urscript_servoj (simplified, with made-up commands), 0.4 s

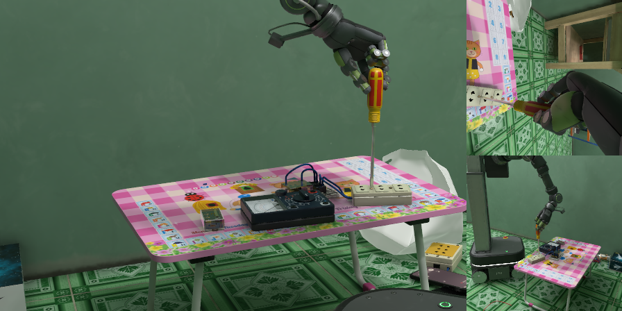R joints 104 50 10 82 106 68 -68, 274 -424 514, -50 26 -83, -32 -94 -11, 16, tips 16 36 112, 25 66 113, 2 69 115, -12 46 59, -26 43 54. Torso joints 567. Camera -175 918 766, 47 -85 -26, -88 -47 -5
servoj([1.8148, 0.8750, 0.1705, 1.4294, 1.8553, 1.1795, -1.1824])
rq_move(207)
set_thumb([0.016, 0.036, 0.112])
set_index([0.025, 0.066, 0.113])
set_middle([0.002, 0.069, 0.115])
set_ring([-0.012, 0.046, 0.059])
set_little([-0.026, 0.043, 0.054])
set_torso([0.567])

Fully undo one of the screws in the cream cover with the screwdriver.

servoj([1.7855, 0.8603, 0.1933, 1.3975, 1.8919, 1.2039, -1.1586])
rq_move(251)
set_thumb([0.023, 0.069, 0.094])
set_index([0.023, 0.050, 0.108])
set_middle([0.005, 0.048, 0.105])
set_ring([-0.012, 0.047, 0.059])
set_little([-0.025, 0.043, 0.054])
